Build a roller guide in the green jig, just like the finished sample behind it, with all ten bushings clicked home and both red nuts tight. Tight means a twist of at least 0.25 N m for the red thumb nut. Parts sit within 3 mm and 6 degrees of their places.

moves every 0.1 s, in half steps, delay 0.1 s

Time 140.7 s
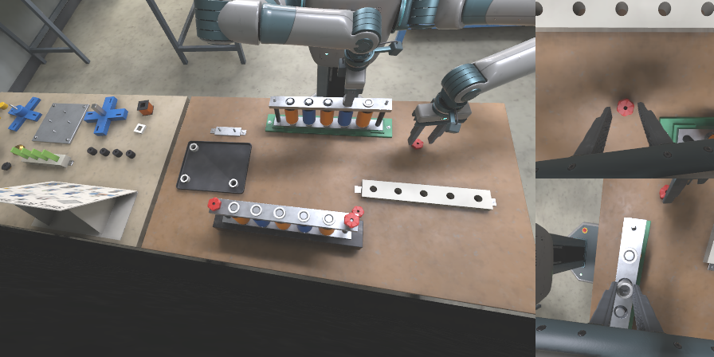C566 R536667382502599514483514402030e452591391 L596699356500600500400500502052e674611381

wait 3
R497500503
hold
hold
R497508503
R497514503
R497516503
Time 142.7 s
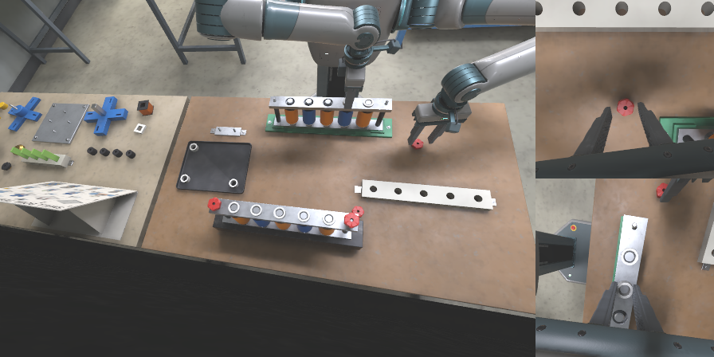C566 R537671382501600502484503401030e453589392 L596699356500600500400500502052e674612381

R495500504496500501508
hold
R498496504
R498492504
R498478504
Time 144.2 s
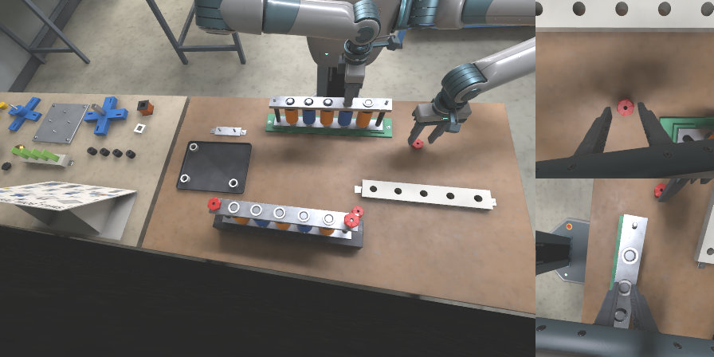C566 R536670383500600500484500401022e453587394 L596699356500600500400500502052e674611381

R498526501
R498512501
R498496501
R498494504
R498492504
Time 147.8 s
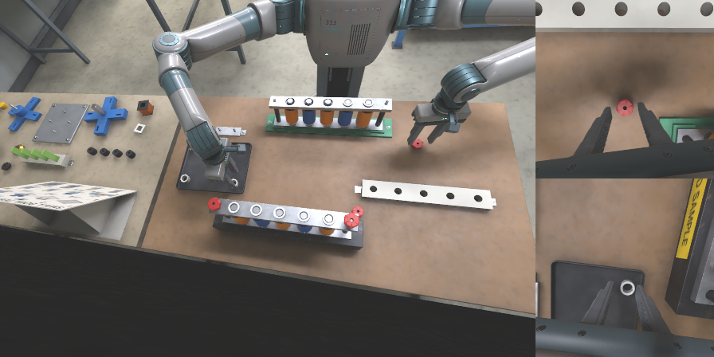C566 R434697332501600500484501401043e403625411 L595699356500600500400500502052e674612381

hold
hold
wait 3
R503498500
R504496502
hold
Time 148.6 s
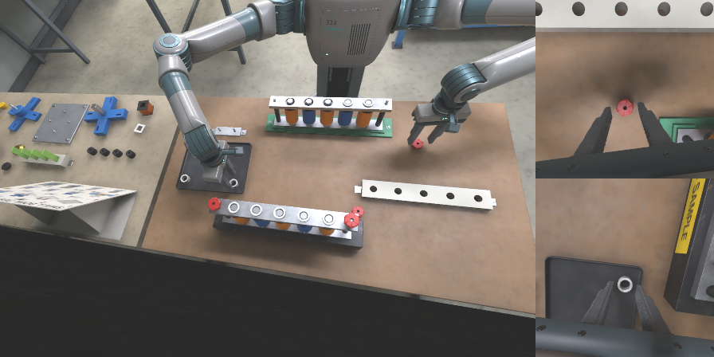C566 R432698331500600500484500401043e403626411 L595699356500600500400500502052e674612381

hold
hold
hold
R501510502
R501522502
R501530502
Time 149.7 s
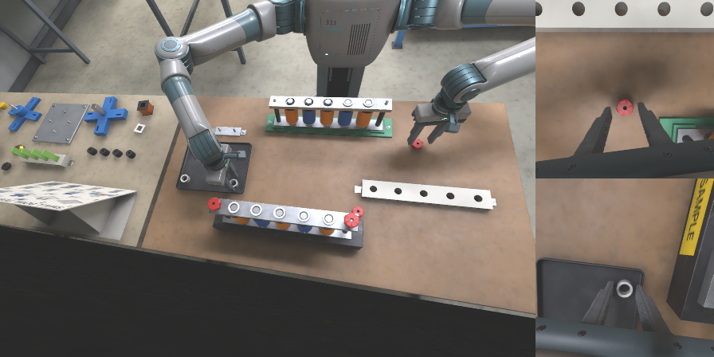C566 R433703331500600500484500401043e403629410 L595699356500600500400500502052e674612381

R500498503500502500460
R500498503500502500460
R500498503500500500464
hold
R501498502
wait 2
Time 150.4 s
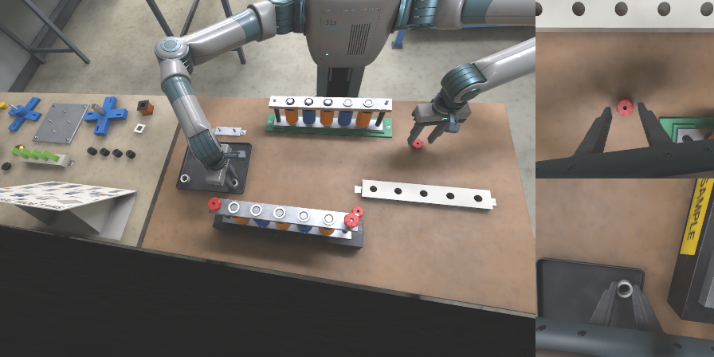C566 R432703331500600500484500401030e402629411 L595699356500600500400500502052e674612381

R501480502
R503460503
R513446510
R529442520503500500500
R555438535e511462501
R579434549504500499500
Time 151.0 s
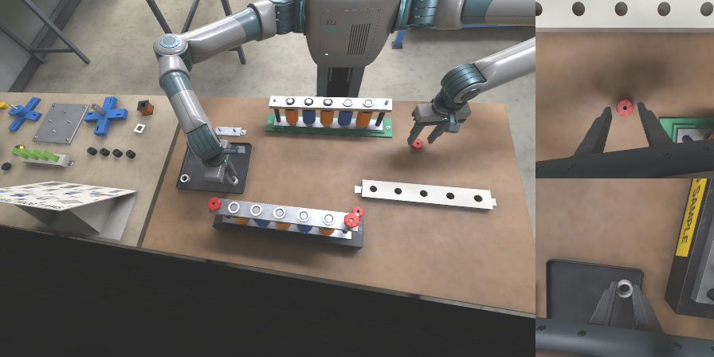C566 R434697332500600500484500401030e403626411 L595699356500600500400500502052e674612381

R596434561504500499500
R606434569506500498500
R611436572507500499500
R614438572507500499500
R615442574507500499500e531452487
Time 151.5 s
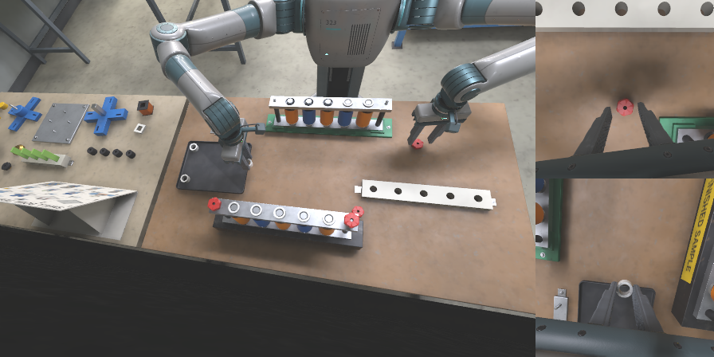C566 R452684343500600503483503401030e405617412 L595699356500600500400500502052e674612381

R615444574506500498500e535450486
R616446575507500496500e539450484
R618448574
R618450574506500498500
R619456576506500498500
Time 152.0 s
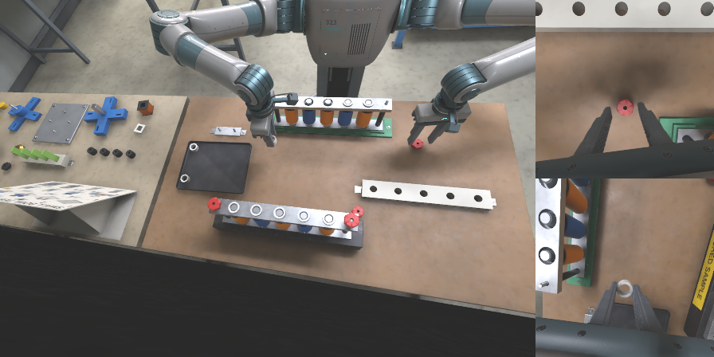C566 R475673357501600506484506402030e412607410 L595699356500600500400500502052e674611381

R619460576506500498500
R622464576506500498500e565452472
R623470577507500496500e570452471
R623476577e575452472
R619486576506500498500
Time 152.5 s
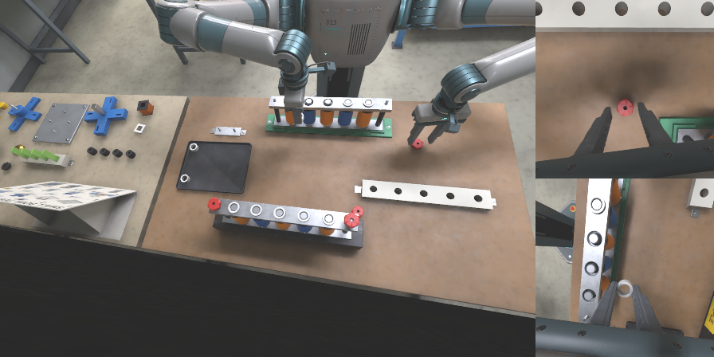C566 R498666371501600510484510402030e423597405 L595699356500600500400500502052e674612381

R610496570506500498500
R589508558
R565516545
R537514526503500497500
R517510514
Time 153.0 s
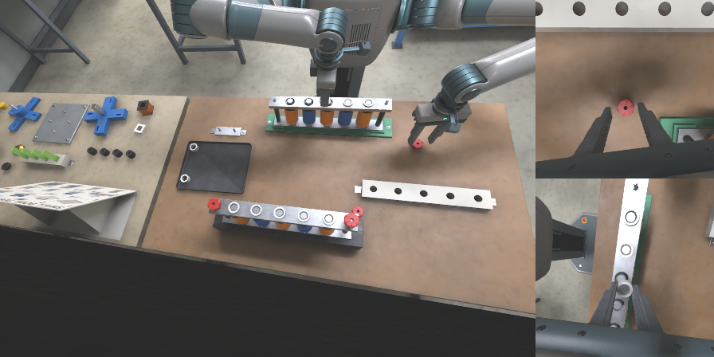C566 R519665384501599513484513402030e437591400 L596699356500600500400500502052e674612381

hold
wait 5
R497498503
hold
hold
R497506503
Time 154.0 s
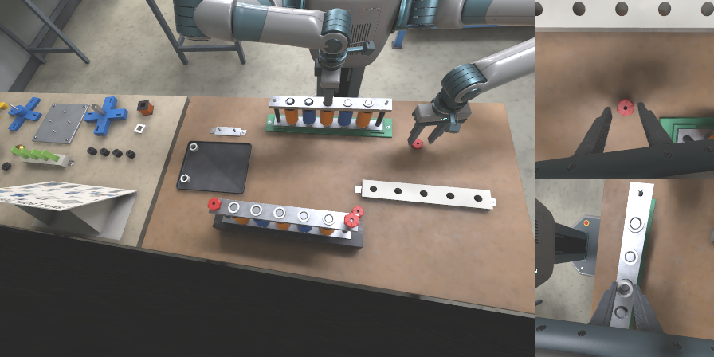C566 R521667385502599514484514402030e438591399 L596699356500600500400500502052e674612381

R495512504
R495514504
R496510501
R497506500
R497502497
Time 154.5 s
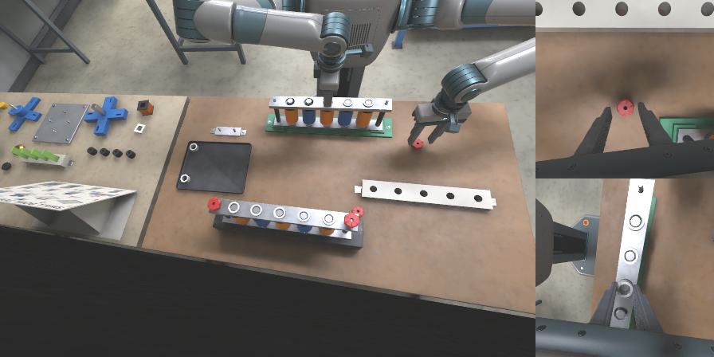C566 R520669385502599514484514402030e438592398 L596699356500600500400500502052e674612381

R497502497497500500500
R497502497493500501500
R497502500487500503500e503484510
R497504500481500502500
R497508503478500505500
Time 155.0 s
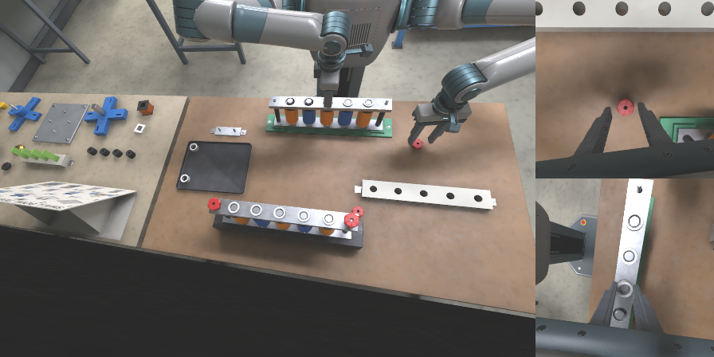C566 R521669385502599511484511402030e437592399 L596699356500600500400500502052e674612381

R497508503480500504500
R497508503485500504500
R497506503491500502510
R497504503496502501508
R498504504
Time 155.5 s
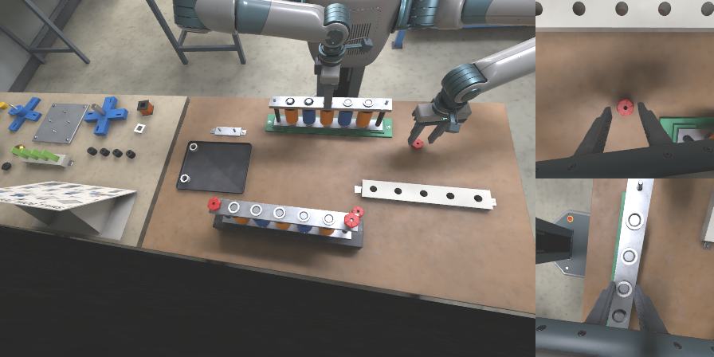C566 R520671385500600500483500401038e438588401 L596699356500600500400500502052e674612381

hold
R498496504
R498480504
R500466503
R500468503
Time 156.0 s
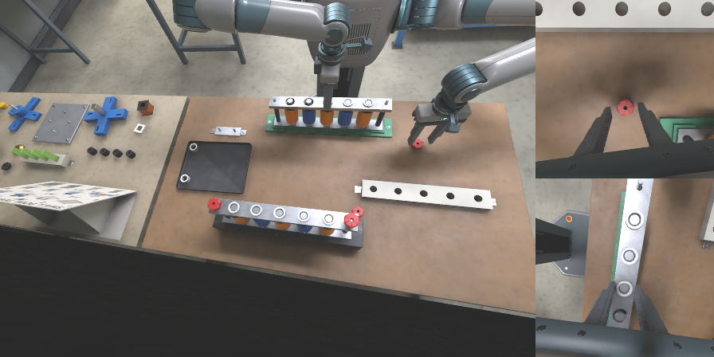C566 R520670385500600500483500402038e438588401 L596699356500600500400500502052e674612381

R500482503500498500484
R498498501
R498510501e503500497
R498518501e503504495
R498524504
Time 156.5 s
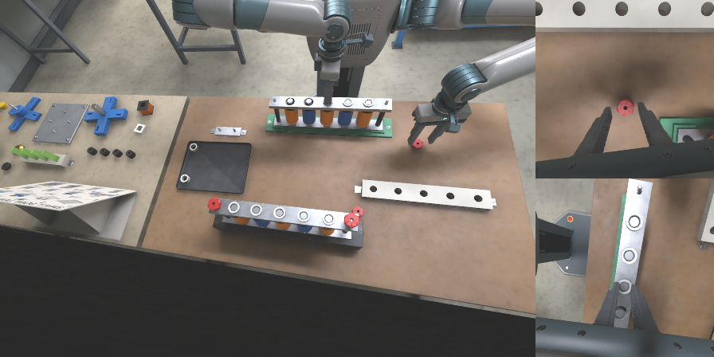C566 R520668385500600500484500401022e438587402 L596699356500600500400500502052e674612381

R498528504
R497530503
R497526503
hold
R498508501
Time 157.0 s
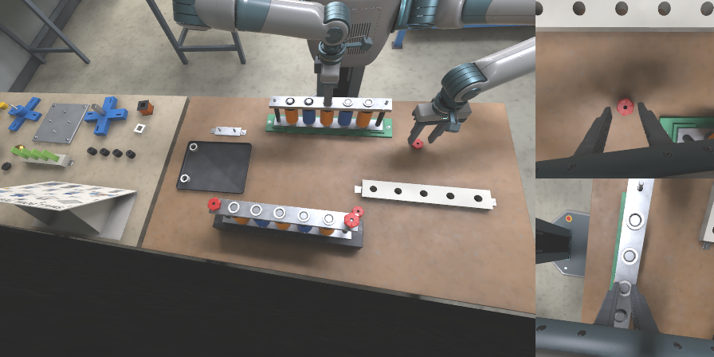C566 R521670385500600499483499401022e438587402 L596699356500600499400500502052e674612381

R498494501
R497490503
hold
hold
hold
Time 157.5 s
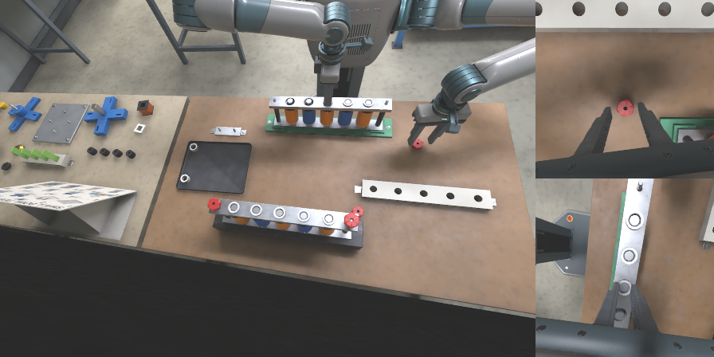C566 R520670385500600500484500401022e438587402 L596699356500600500400500502052e674612381

R500498503
hold
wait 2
R482488494
R460478483
R426476470
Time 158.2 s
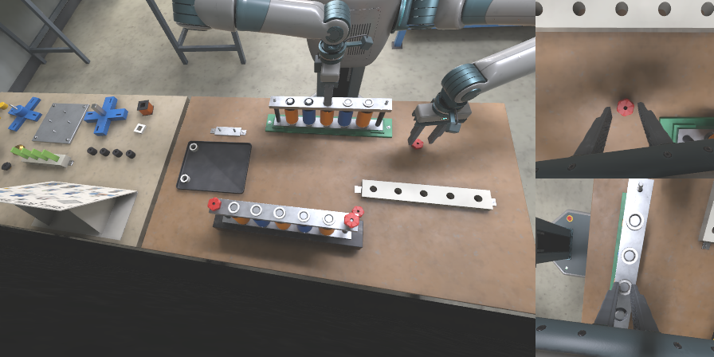C566 R520669385500600500484500401022e438587402 L596699356500600500400500502052e674612381

R399480462500502500521e418528539
R373490459e404538547
R360500462e399546554
R355508469e398556558
R352516474e403560562
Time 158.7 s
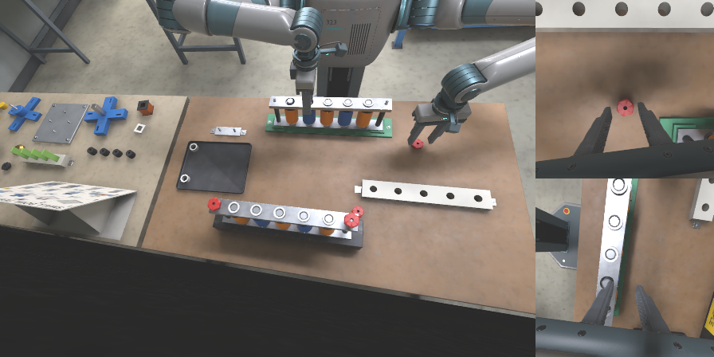C566 R501666378501600500483500401043e422593410 L595699356500600500400500502052e674611381

R353520481e408562565
R352526484e414562568
R353530488
R354532493
R354534496
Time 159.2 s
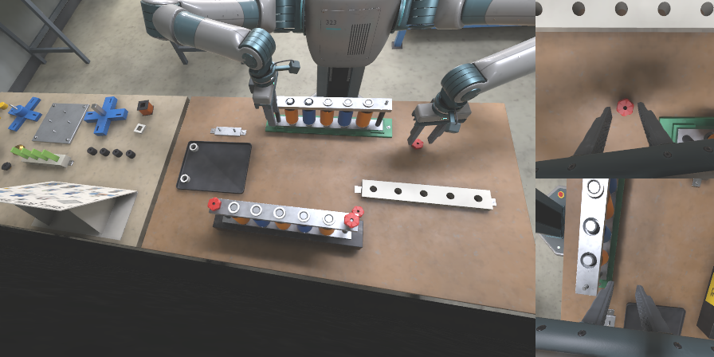C566 R472670373501600500483500401043e403605424 L595699356500600500400500502052e674612381

R354538498e439560574
R355540500
R358540503
R357542506
R357544506
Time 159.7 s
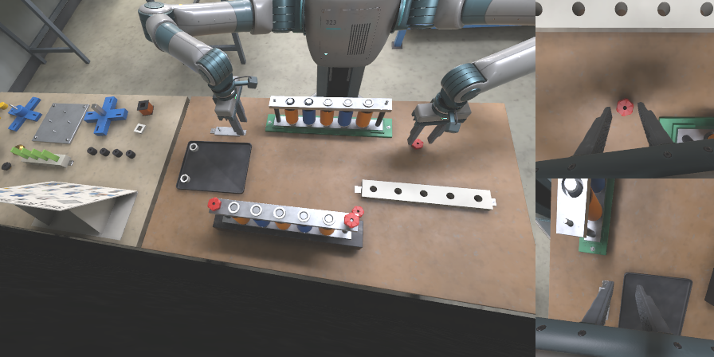C566 R443678372501600500483500401043e390618439 L595699356500600500400500502052e674612381

R357544506e468552562
R359546507e475546557
R359546507e479542551
R359546507e483540545
R363546506e487536534
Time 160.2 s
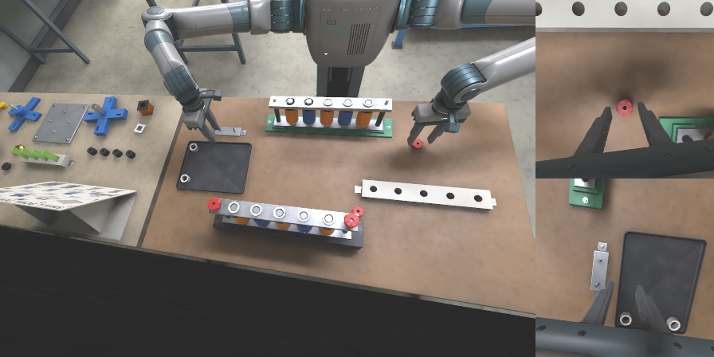C566 R415687373501600500483500401043e383629452 L595699356500600500400500502052e674612381

R372546504e490528526
R396542503500500503500e493524516
R423536501
R453522500
hold
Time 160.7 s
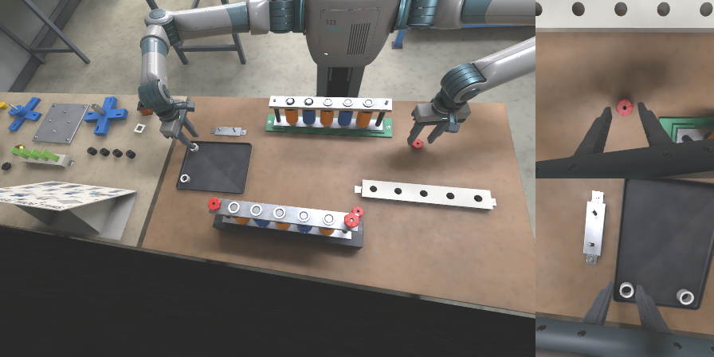C566 R391696374501600500483500401043e381635458 L595699356500600500400500502052e674611381

hold
hold
hold
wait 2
R504496499
R506496501
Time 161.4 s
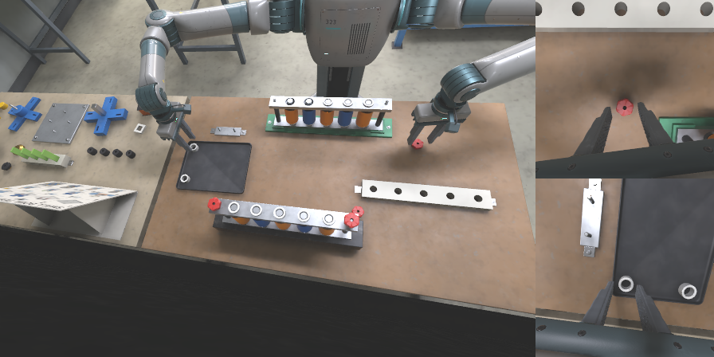C566 R388698374500600500483500401043e381636458 L595699356500600500400500502052e674611381

R506496501
hold
hold
hold
R502510499
R503522497
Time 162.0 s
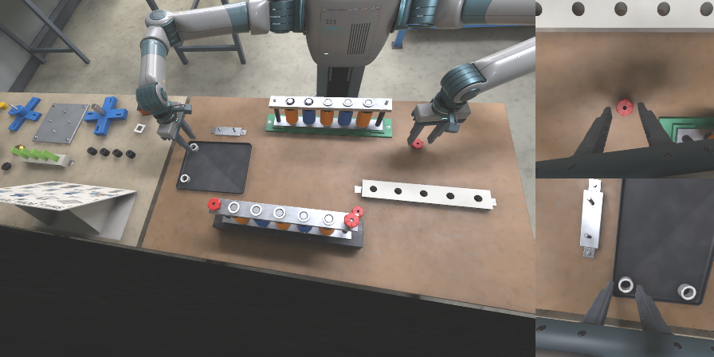C566 R389698373500600500483500401043e381636458 L595699356500600500400500502052e674611381

R503530497
R502530499
hold
R501510502
hold
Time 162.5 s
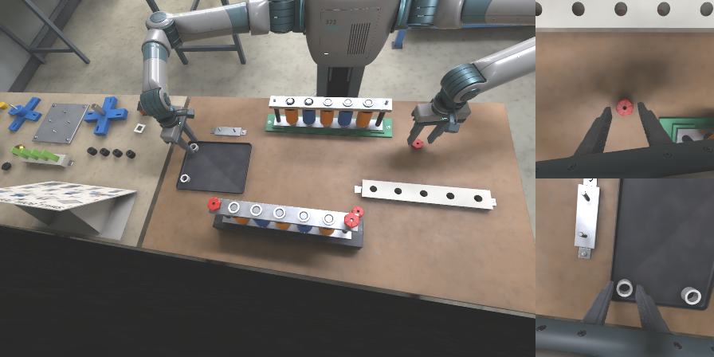C566 R389703373500600500483500401043e381637458 L595699356500600500400500502052e674611381

hold
hold
R501498502500500500460
R501498502500500500460
R501496502500500500470
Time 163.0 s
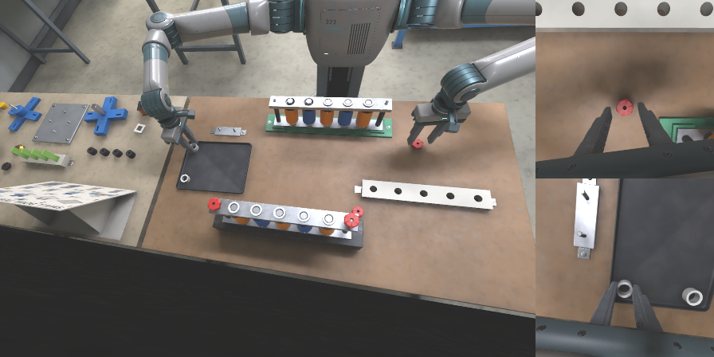C566 R389703373500600500483500401030e381637458 L595699356500600500400500502052e674611381

hold
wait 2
R501478502
R504460502
R518446503
R538444505
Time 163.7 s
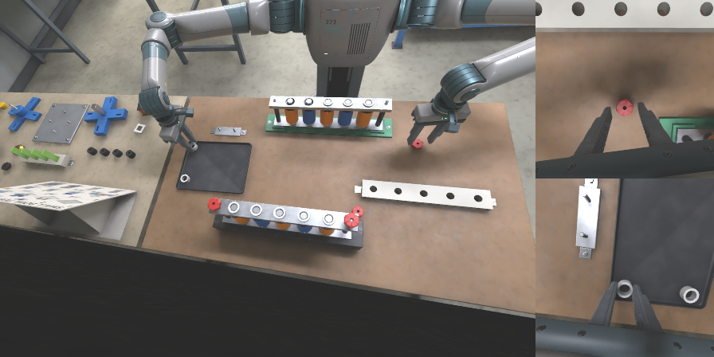C566 R389699373500600500483500401030e381636458 L595699356500600500400500502052e674611381

R568442504503500500500e508472481
R596438504504498499500e511464470
R619436503e517454458
R632438503506500498500
R637440504506500498500
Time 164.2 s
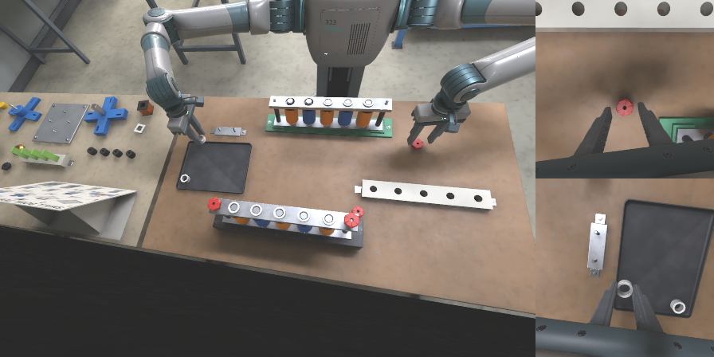C566 R405688373500600501483501401030e382631455 L595699356500600500400500502052e674612381

R639444502506500498500
R639446502506500498500
R640448504506500498500e537444431
R642448505e542438432
R642450505504500499500
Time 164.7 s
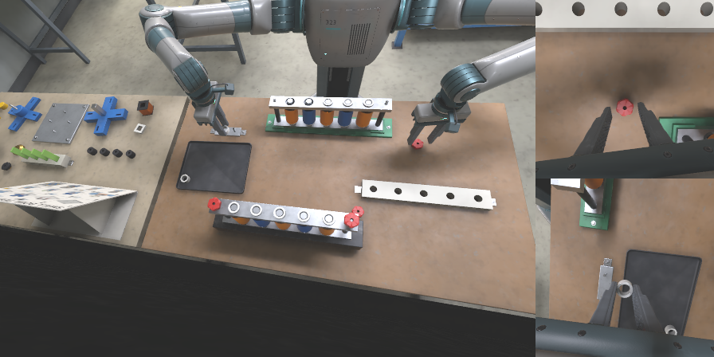C566 R432678373500600505483505402030e387622443 L595699356500600500400500502052e674612381

R643454507506500498500
R643456510
R644460514505500496500e561442426
R645462518505500496500e567440430
R644466524505500496500e571442432
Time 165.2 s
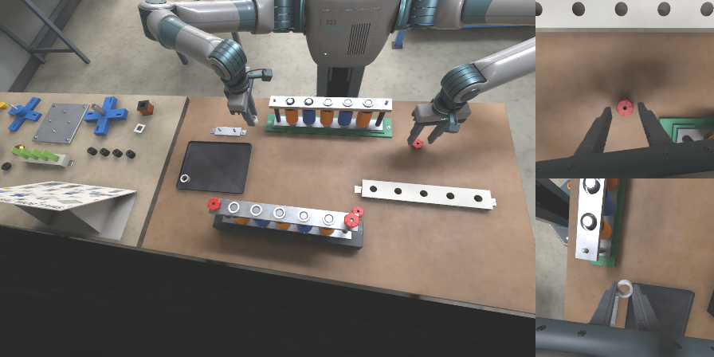C566 R460669374501600508483508402030e397610429 L595699356500600500400500502052e674611381

R645470528506500498500e576444432
R644476534e579446435
R641482539504500499500e580450437
R635492547505500496500e578456444
R624502551505500496500e575462449
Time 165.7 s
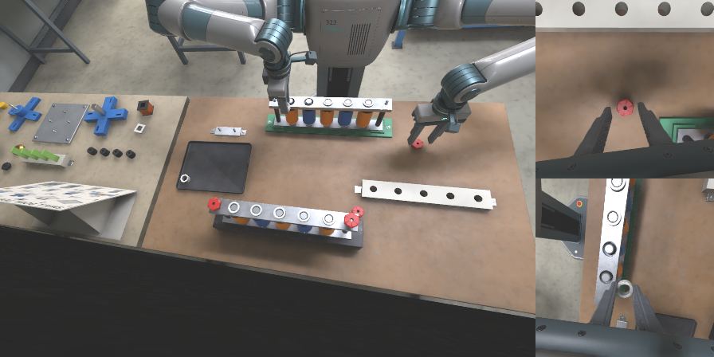C566 R488664380501599511483511402030e413598417 L595699356500600500400500502052e674612381

R599510548
R573516541503500497500
R543514527
hold
hold
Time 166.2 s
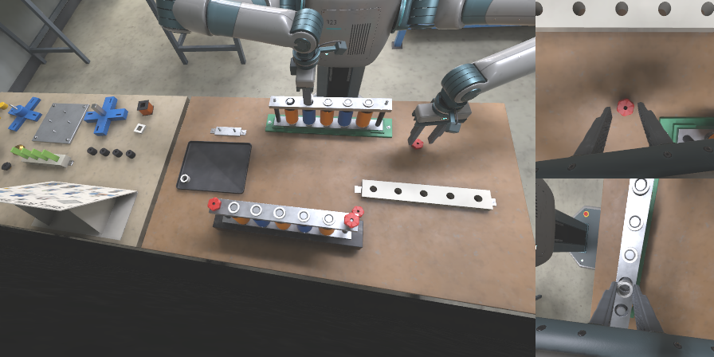C566 R505666388502599514483514402030e425592409 L596699356500600500400500502052e674611381

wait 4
R497500503
R495500504
hold
hold
hold
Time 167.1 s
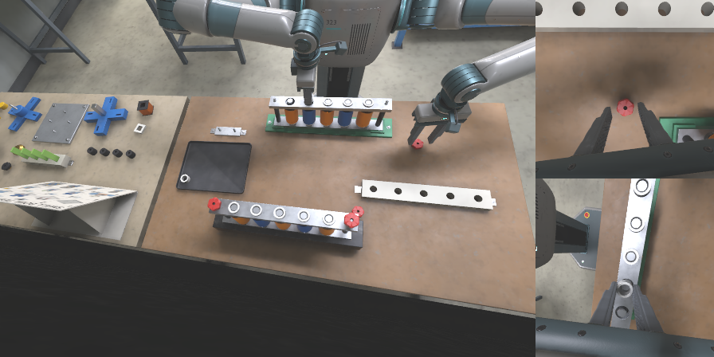C566 R505667388502599514483514402030e424592409 L595699356500600500400500502052e674612381

hold
R500504500
R500510500
R500512500500498500500
R500510500
R499506498
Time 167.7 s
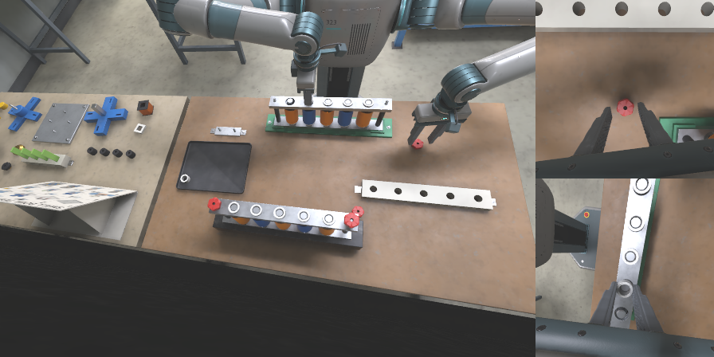C566 R505668388502599514484514402030e424593408 L595699356500600500400500502052e674612381

R497504497
R497502497497500500500
R497502497494500499500
R498502501488500502500
R498506501481500502500
